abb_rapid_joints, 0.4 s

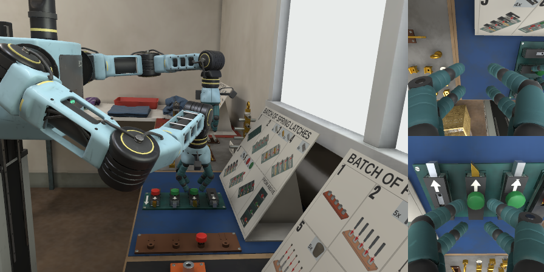R joints 56 22 -68 96 -115 88 66, 447 4 57, 0 23 -97, -100 0 0, 28, tips 18 -22 131, 19 22 132, -19 19 130, -19 -20 130. L joints 93 45 -87 94 -88 95 -40, 507 197 189, 0 -1 -100, 0 -100 1, 30, tips 19 23 131, 19 -23 131, -19 -23 131, -19 23 131. Torso joints 664. Base. Camera 371 -888 419, 11 97 -24, 99 -10 4
T_ROB_R: MoveAbsJ [56.4,21.7,-68.0,96.1,-115.1,87.6,65.8], vmax, fine, tool0;
T_ROB_R: g_MoveTo 28.2;
T_ROB_R: Set_thumb [18.4,-21.9,130.7];
T_ROB_R: Set_index [18.6,22.5,131.5];
T_ROB_R: Set_middle [-18.6,19.4,130.4];
T_ROB_R: Set_ring [-18.6,-19.6,130.4];
T_ROB_L: MoveAbsJ [92.8,44.8,-86.6,94.0,-87.7,94.8,-40.4], vmax, fine, tool0;
T_ROB_L: g_MoveTo 29.6;
T_ROB_L: Set_thumb [18.5,23.0,131.0];
T_ROB_L: Set_index [18.6,-22.8,130.9];
T_ROB_L: Set_middle [-18.6,-23.1,131.1];
T_ROB_L: Set_ring [-18.6,22.9,130.8];
Set_torso [664.1];
Set_base [0.0,0.0,0.0];

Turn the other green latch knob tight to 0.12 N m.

T_ROB_R: MoveAbsJ [64.0,16.8,-74.0,84.8,-101.9,94.8,2.0], vmax, fine, tool0;
T_ROB_R: g_MoveTo 27.9;
T_ROB_R: Set_thumb [18.6,-21.9,130.7];
T_ROB_R: Set_index [18.6,22.3,131.4];
T_ROB_R: Set_middle [-18.6,21.0,130.7];
T_ROB_R: Set_ring [-18.6,-21.0,130.6];
T_ROB_L: g_MoveTo 29.9;
T_ROB_L: Set_thumb [18.5,23.8,131.3];
T_ROB_L: Set_index [18.6,-22.9,130.8];
T_ROB_L: Set_middle [-18.6,-23.5,131.2];
Set_base [-0.1,0.0,0.0];
